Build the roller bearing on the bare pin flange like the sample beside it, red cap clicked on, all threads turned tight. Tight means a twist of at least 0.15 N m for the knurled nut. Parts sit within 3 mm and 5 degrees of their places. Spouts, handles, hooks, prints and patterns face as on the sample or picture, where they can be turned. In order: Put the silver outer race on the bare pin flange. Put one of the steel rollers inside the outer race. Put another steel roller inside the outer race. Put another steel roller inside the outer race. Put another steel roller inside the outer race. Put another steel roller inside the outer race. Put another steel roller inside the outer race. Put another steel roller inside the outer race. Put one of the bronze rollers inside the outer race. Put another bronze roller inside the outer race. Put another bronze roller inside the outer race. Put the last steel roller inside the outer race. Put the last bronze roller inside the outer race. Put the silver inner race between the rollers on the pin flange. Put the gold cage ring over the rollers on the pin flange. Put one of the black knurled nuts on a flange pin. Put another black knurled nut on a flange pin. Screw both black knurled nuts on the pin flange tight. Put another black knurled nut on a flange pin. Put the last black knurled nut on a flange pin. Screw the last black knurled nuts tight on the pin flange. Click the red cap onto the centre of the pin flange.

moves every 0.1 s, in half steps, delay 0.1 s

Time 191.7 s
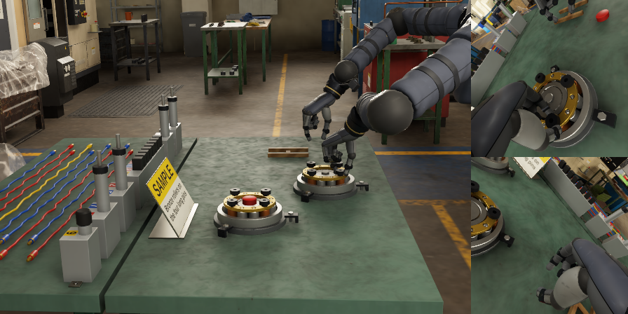C516 R561620735500600500403500475019t515523625i515570626m506543574r490540566l478539559e637537793 L570629672499600499559499419008t520470624i515438625m506456570r490460562l479461555e579565572

L504500501501560498500t495475491i505527489m500500497r500500497l500500498
L502498501501538498500t494472489i506530487m500500497l500499498
Lt494469487i507534484m500500497r500499497l500499498
Lt497468485i507532483m500500497
Ll500499499
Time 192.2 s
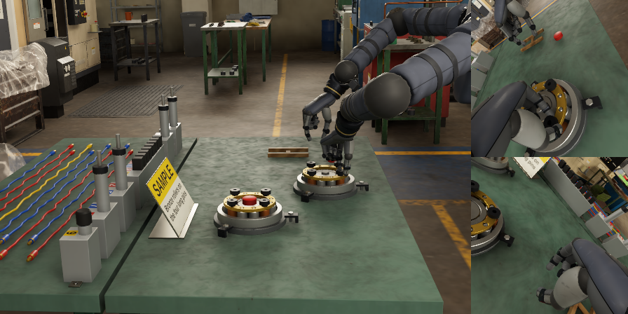C516 R561620736500600500403500475019t515523625i515570626m506543574r490540566l478539559e637537793 L571629673501600500527499404006t518469624i516440625m507456565r490459557l479460552e577560572

Lt498475490i505524489
L491498495t499491498i502509498m500500501
L491496495t500501500i500499500r500500501l500501501
Lt500502500i500498500
L493498496499492502500t499503499i499498499
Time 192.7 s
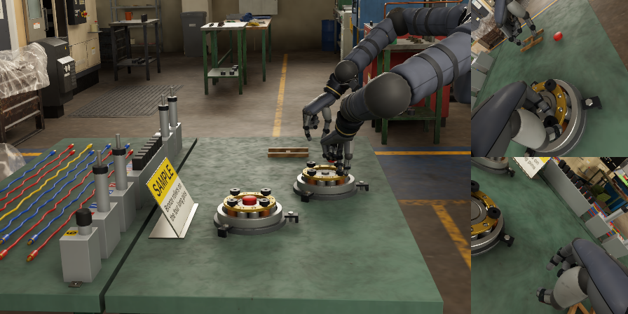C516 R561620736500600500403500475019t515523625i515570626m506543574r490540566l478539559e637537793 L571629673501600500527500404009t520471624i516437625m507456565r491459558l478460552e577559572

L495500496499462502500t499504500i500497500
L499500498499430502500t497505500i500495500m500501504r500500502l500500503e513546512
L500500500499412502500t497504501i500495500m500500505
L499498502499406502500i499496500m500500506r500501506l501501503
L499498502499434502500t498500500m500500506l501501503
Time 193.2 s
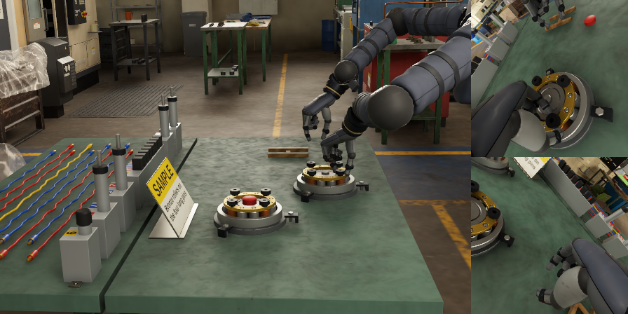C516 R561620735500600500403500475019t515523625i515570626m506543574r490540566l478539559e637537793 L570629672500600499573499431018t517476624i515431625m507457569r491459560l478460555e580572576

L499498502499474502500i499500500m500500502
Li500501500m500500502r500500502
Lm500500502r499500502l500500502
L501500498500500500500
hold
